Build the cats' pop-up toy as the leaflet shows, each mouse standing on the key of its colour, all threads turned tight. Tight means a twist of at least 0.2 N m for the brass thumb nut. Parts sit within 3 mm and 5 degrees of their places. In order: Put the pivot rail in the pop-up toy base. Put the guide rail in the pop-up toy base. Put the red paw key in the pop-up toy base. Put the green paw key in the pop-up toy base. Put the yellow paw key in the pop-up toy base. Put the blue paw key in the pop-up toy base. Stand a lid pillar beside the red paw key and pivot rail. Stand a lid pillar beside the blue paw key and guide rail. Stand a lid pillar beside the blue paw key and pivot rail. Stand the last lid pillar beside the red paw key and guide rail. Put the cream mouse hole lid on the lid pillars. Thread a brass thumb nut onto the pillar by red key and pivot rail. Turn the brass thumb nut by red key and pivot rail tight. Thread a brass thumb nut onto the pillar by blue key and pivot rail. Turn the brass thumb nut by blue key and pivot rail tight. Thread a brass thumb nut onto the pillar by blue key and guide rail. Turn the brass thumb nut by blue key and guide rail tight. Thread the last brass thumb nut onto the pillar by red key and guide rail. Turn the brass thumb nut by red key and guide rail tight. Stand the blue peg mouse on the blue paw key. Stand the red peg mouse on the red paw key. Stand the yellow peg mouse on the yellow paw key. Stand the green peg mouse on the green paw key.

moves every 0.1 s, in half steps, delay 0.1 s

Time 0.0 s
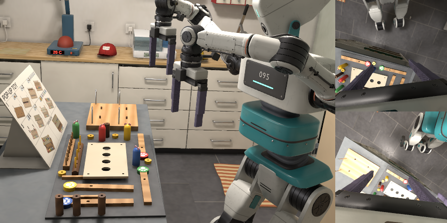C520 R495593634500600500550500414128e533544696 L518610548500600500550500414128e579544503

hold
B500500498
B500500492
B500500484
B500500476
B500500468
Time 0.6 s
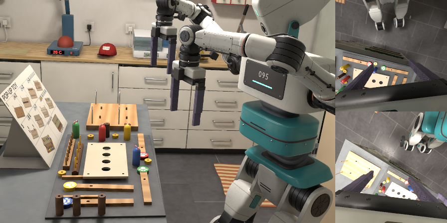C520 R497593638500600500547500412128e536544698 L517610552500600500547500412128e576544504

R500500503 L499500502 B500500461
B500500455
B500500448
B500500442
B500500437
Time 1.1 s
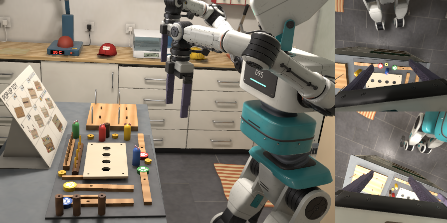C520 R505593658500600500532500405128e553544710 L510610570500600500532500405128e562544512

R502500501 B500500432
L502500501 B500500428
B500500424
B500500422
L499500502 B500500420
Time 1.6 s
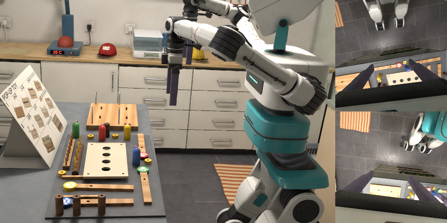C520 R527593687500600500505500400128e585544723 L507610600500600500504500400128e541544530

B500500419
B500500419
B500500419
B500500420
B500500423
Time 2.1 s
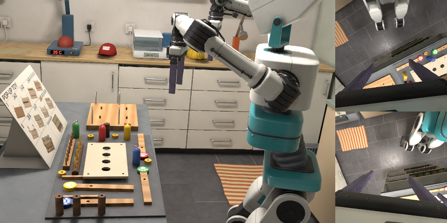C520 R559593710500600500473500404128e625544727 L513610634500600500473500404128e524544557

B500500426
B500500429
B500500433
B500500438
B500500443
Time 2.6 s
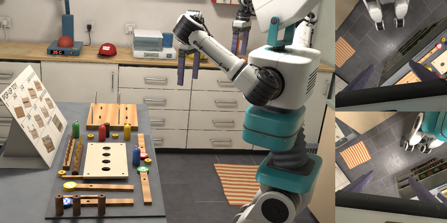C520 R592593722500600500448500415128e661544719 L527610661500600500448500415128e517544584

B500500449
L500500497 B500500456
R498500499 B500500463
B500500471
B500500478
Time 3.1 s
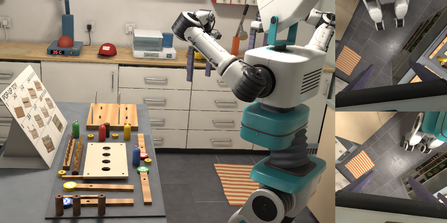C520 R614593724500600500434500425128e683544709 L540610675500600500434500425128e516544603

R499500502 B500500486
R497500500 L498500499 B500500494
B505500499
B515500500
B528500500
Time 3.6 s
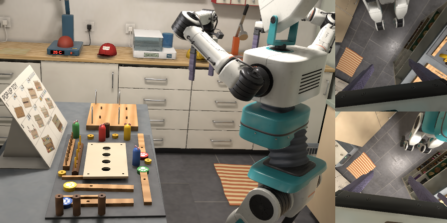C520 R617592725500600500431500427128e688544706 L541610679500600500431500427128e515544608

L496502505 B540500500
B549500499
B556500499
B560500499
B562500500
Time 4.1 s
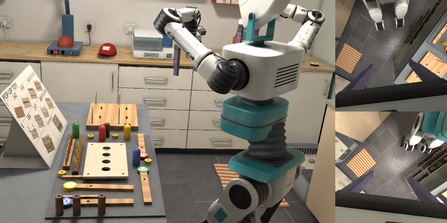C520 R598593743500600500431500427128e671544721 L523610697500600500431500427128e499544624

B562500500
B559500500
B552500499
B543500500
B533500500
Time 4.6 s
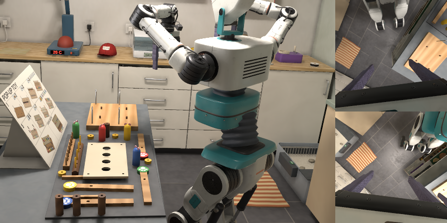C520 R575593765500600500431500427128e647544744 L499610719500600500431500428128e475544647

B522500500
B510500500
B502500505
B499500512
B499500514
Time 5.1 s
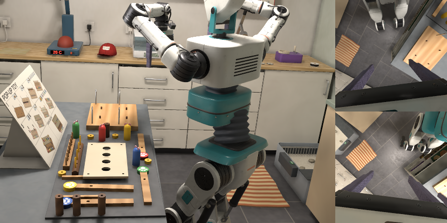C520 R568593770500600500432500427128e639544752 L493610723500600500432500427128e467544653

hold
hold
hold
hold
hold
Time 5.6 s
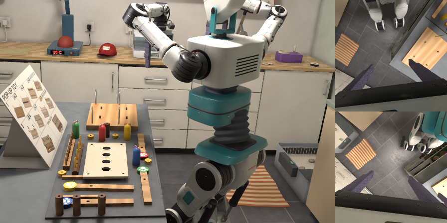C520 R566593770500600500433500425128e637544753 L492610722500600500433500425128e467544651

B500500498
B500500488
B500500472
L502500501 B500500462
R504500501 B500500466
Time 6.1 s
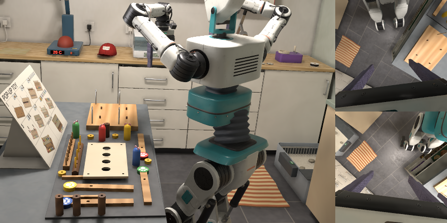C520 R573593770500600500429500429128e641544750 L496610726500600500429500429128e468544655

B500500482
R496500499
hold
hold
hold
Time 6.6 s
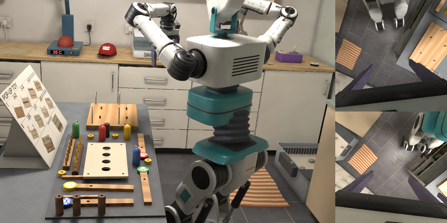C520 R579593770500600500426500433128e648544746 L500610729500600500426500433128e469544661

L490502490500498500460
L474506478500496500460
L452512458500490500460
L435516437500486500500
L423518423500484500460e441502416
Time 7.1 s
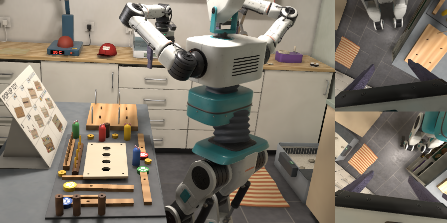C520 R579593770500600500426500433128e648544746 L492612723500600500430500429111e463544656

L418520414498484499481e444506406
L418522409498482499500e447512401
L421524406497482500500e455518397
L423522403497482500500e464522396
L425522401497482500500e472526392
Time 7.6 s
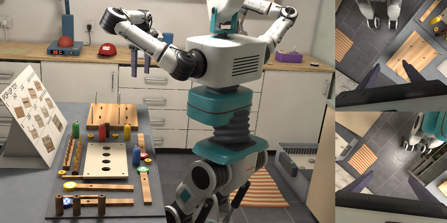C520 R579593770500600500426500433128e648544746 L470618698500600501442501418082e448547629

L429522399499480502500e480530391
L434524396499480502500e487540389
L435524394497482500500e497542389
L439524392497482500500e507546389
L443522390497480500500
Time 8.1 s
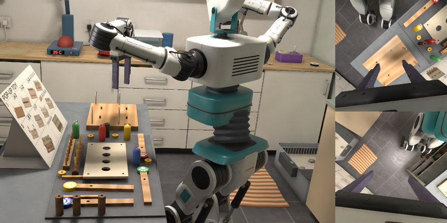C520 R579593770500600500426500433128e648544746 L451625670500600501458501409082e443557597

L447522388497480500500
L450524385497482500500
L452524385499482502500
L456522383499480502500
L460522381497480500500
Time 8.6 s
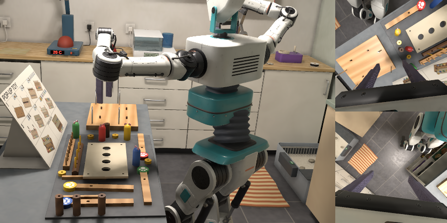C520 R579593770500600500426500433128e648544746 L438631639500600502476502403082e452576568

L463522381497482500500e562576439
L469524380497482500500e566566447
L472524380497482500500e570536448
L475524375497482500500e576504447
L478522374497480500500e576484450
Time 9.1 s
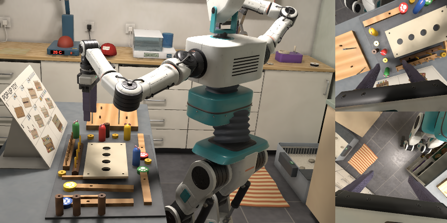C520 R579593770500600500426500433128e648544746 L429638606501600502493502400082e470594550

L484520377496480502500e574468456
L487518386496484502500e564462466
L490514399497486500500e551474476
L493510427499490502500
L496508456499494502500
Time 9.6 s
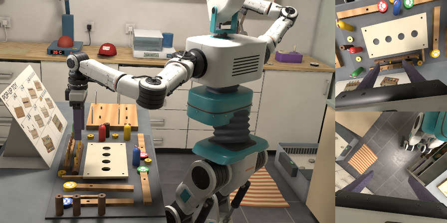C520 R579593770500600500426500433128e648544746 L426643575501600501509501400082e489588539

L497504480
hold
hold
hold
hold
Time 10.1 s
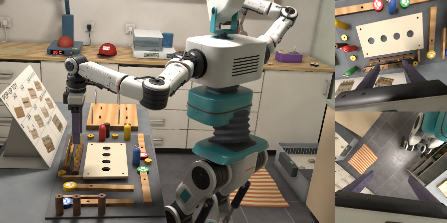C520 R579593770500600500426500433128e648544746 L425644571500600500511500401082e492587538

L501516498500498500500
L502534497
L501556498e506508499
L500570500e506512499
L500560500
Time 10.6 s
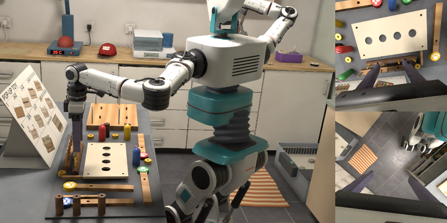C520 R579593770500600500426500433128e648544746 L425653571500600500511500401082e493588538

L500538500
L500516500
hold
hold
L500500500500500500460
L500500500500500500460
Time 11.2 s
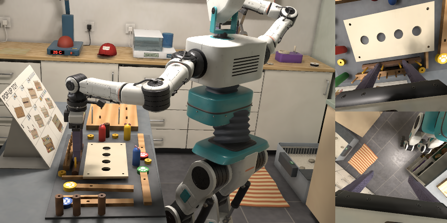C520 R579593770500600500426500433128e648544746 L426660571500600500512500401082e493589538

L500500500500500500460
L500500500500500500460
L500500500500500500490
L500500500500500500490
L500498500500500500490
L500486500
L500468500
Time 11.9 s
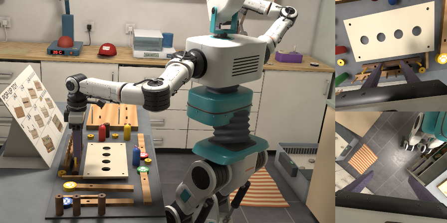C520 R579593770500600500426500433128e648544746 L426660571500600500512500401064e493589538

L500444500e500500500
L500428500e493498502
L500438500e494492501
L500460500e493498502
L500480500e493500502
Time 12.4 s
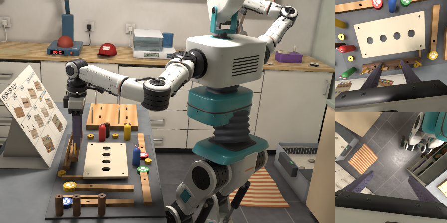C520 R579593770500600500426500433128e648544746 L425646571500600500512500401064e493588538

hold
hold
hold
B500500501
B500500511
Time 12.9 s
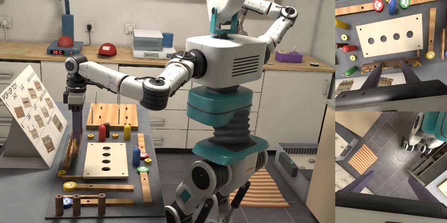C520 R579593770500600500426500433128e647544746 L425643571500600500512500401064e492588538

B500500526
R498500499 L501500498 B500500537
B500500535
B500500520
R502500501 L499500502
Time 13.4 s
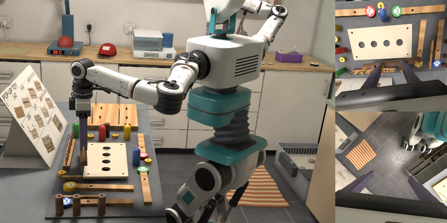C520 R566593770500600500433500425128e637544753 L434644556500600500522500402064e503588531

hold
hold
L500500500
hold
hold
L499496514
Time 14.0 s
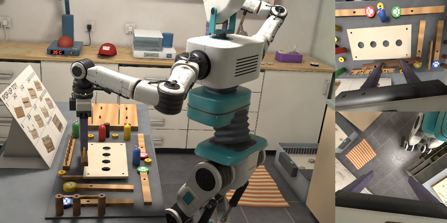C520 R566593770500600500433500425128e637544753 L434644557500600500522500402064e503588531

L498494532
L499488560500502500500
L498482587
L498480607500502500500e441496518
L501478617500504500500e432496523
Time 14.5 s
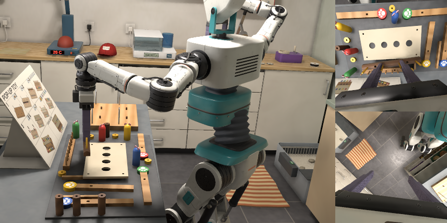C520 R566593770500600500433500425128e637544753 L433640572500600499521500402064e497586532

L506478620e427490529
L510480621501504498500e422486536
L513482621e422488546
L516486621503504500500
L517486622
